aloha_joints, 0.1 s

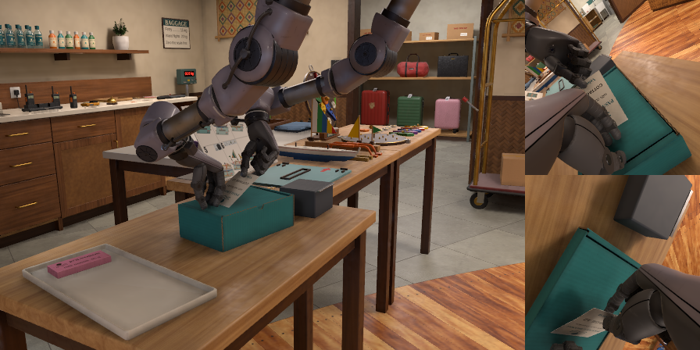R joints 22 -7 52 -162 93 -71, 437 11 142, -5 85 -52, -49 -48 -73, 0, tips 15 45 123, 21 56 124, 5 44 66, -12 42 59, -27 39 54. L joints 21 6 42 -136 77 65, 450 133 96, 0 -1 -100, 13 99 -1, 15, tips 15 -32 124, 22 -62 125, 5 -63 125, -12 -63 122, -32 -64 109. Torso joints 702. Base. Camera -304 938 406, 58 -78 -22, -81 -59 -2
[0.375, 0.104, 0.741, -2.375, 1.337, 1.126, 0.16, 0.015, -0.032, 0.124, 0.022, -0.062, 0.125, 0.005, -0.063, 0.125, -0.012, -0.063, 0.122, -0.032, -0.064, 0.109, 0.378, -0.115, 0.902, -2.826, 1.618, -1.233, 0.00, 0.015, 0.045, 0.123, 0.021, 0.056, 0.124, 0.005, 0.044, 0.066, -0.012, 0.042, 0.059, -0.027, 0.039, 0.054, 0.702, 0.000, 0.000, 0.000]

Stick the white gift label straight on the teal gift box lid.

[0.375, 0.102, 0.731, -2.374, 1.330, 1.120, 0.17, 0.015, -0.030, 0.124, 0.022, -0.062, 0.125, 0.005, -0.062, 0.125, -0.012, -0.063, 0.122, -0.032, -0.063, 0.109, 0.362, -0.121, 0.963, -2.823, 1.661, -1.223, 0.00, 0.016, 0.046, 0.123, 0.021, 0.054, 0.123, 0.005, 0.044, 0.066, -0.012, 0.042, 0.059, -0.027, 0.039, 0.053, 0.702, 0.000, 0.000, 0.000]
